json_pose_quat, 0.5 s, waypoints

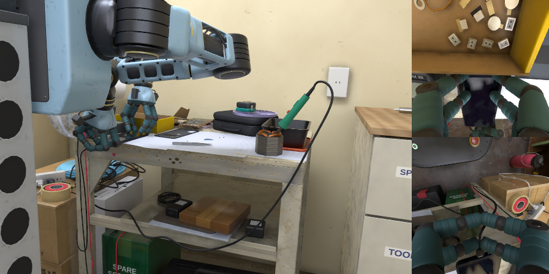R 292 16 606, 15 28 -95, 12 95 29, 0, tips 19 -4 110, 19 6 111, -19 7 109, -19 -9 109. L 485 -16 639, -19 2 -98, -12 -99 0, 31, tips 18 24 131, 19 -24 131, -19 -23 131, -19 23 131. Base. Camera -526 -528 841, 94 27 -19, 28 -96 3
{"right": {"position": [0.292, 0.016, 0.606], "rotation": [0.068, 0.068, 0.985, 0.145], "gripper": 0.000, "thumb": [0.019, -0.004, 0.110], "index": [0.019, 0.006, 0.111], "middle": [-0.019, 0.007, 0.109], "ring": [-0.019, -0.009, 0.109]}, "left": {"position": [0.485, -0.016, 0.639], "rotation": [0.005, -0.993, 0.062, 0.097], "gripper": 0.031, "thumb": [0.018, 0.024, 0.131], "index": [0.019, -0.024, 0.131], "middle": [-0.019, -0.023, 0.131], "ring": [-0.019, 0.023, 0.131]}, "base": [0.000, 0.000, 0.000]}

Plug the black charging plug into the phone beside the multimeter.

{"right": {"position": [0.301, 0.015, 0.606], "rotation": [0.066, 0.069, 0.985, 0.145], "thumb": [0.019, 0.005, 0.102], "index": [0.019, -0.008, 0.099], "middle": [-0.019, -0.005, 0.100], "ring": [-0.019, 0.003, 0.100]}, "left": {"position": [0.484, -0.015, 0.631], "rotation": [0.006, -0.993, 0.062, 0.098], "gripper": 0.030, "thumb": [0.019, 0.023, 0.132], "index": [0.019, -0.024, 0.132], "middle": [-0.019, -0.025, 0.132], "ring": [-0.019, 0.025, 0.132]}}
